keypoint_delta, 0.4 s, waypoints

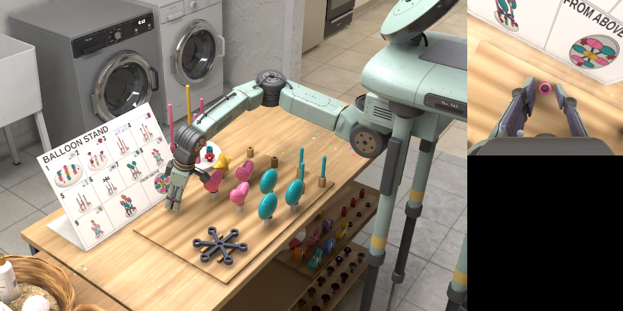R -188 1026 1343, -25 96 11, 21 -6 98, 36. Base. Camera 1068, 0 54 84, 100 1 0

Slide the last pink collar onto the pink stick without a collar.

R527514492442474517458481513
